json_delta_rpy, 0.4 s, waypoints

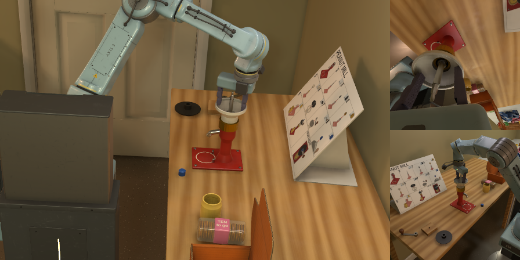R 125 -474 203, 1 1 -100, -34 -94 -1, 62. Camera -1380 -253 1064, 84 -5 -53, -1 -100 7

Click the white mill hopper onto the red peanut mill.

{"arm": {"position": {"x": 0.1, "y": -1.2, "z": -1.9}, "rotation": {"roll": 0.1, "pitch": -0.2, "yaw": 0.0}, "grip": 0.92}}
